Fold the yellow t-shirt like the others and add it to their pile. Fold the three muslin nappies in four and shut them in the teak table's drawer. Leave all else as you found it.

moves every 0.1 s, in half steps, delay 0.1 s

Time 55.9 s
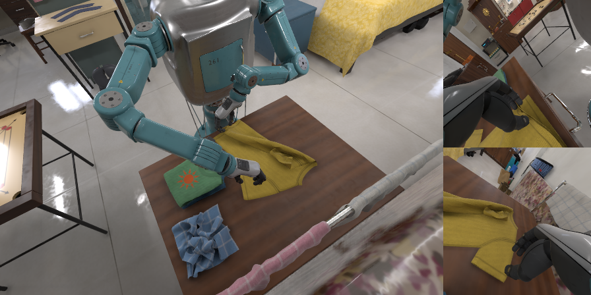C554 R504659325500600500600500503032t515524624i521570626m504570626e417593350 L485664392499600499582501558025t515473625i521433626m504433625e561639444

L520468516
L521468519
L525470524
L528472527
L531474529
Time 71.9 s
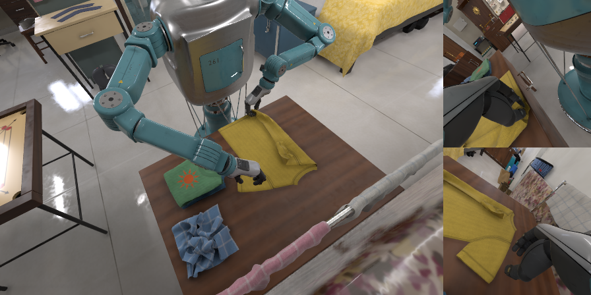C554 R504659325500600500600500503032t515524624i521570626m504570626e417593350 L517675419504600502584495553000t516459623i522444625m504445624e592627474

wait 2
L498502499t500490497
L495502497t500497499i499504499m500500499
Lt499504501i499498500m500497501
L495500497t499507501i500497500m500496501
L495500497t499510501i500494500m500494501
L495500497t500507501i500496500m500497500
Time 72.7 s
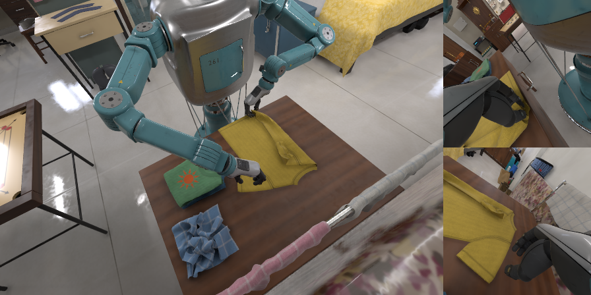C554 R504659325500600500600500503032t515524624i521570626m504570626e417593350 L516675418504600502584495553005t515462624i521442625m504442625e591628473

L495502497t500506500i500495500m500495500
L495502497t500502500i500498500m500498500
L495500497t500504500i500495500m500495500
L497500498t500502500i500497500m500498500
L495500497t500505500i500495500m500495500
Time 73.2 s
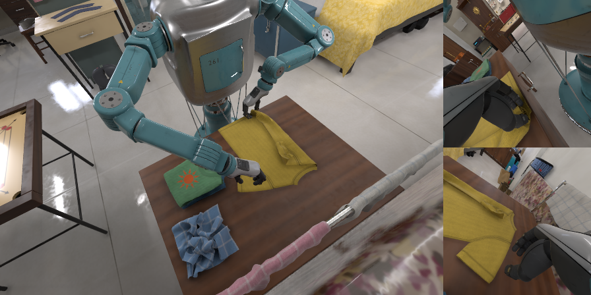C554 R504659325500600500600500503032t515524624i521570626m504570626e417593350 L514675418504600502584495553020t515471624i521436625m504436625e590628472

Lt500502500i500498500m500498500
L494500498t500505500i500495500m500494500
L495500497t501502500i500498500m500498500
L495502497t501506500i500494500m500494500
L495502497i500496500m500496500
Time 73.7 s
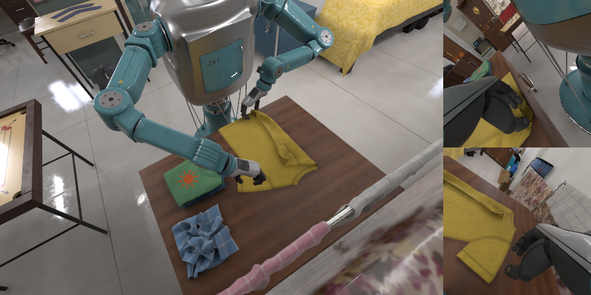C554 R504659325500600500600500503032t515524624i521570626m504570626e417593350 L513675417504600502584495553031t515476624i521430625m504430625e590629470

hold
hold
hold
L499492497499498502500
L498482492t500499500i500501500m500501500
L499476487498496503500
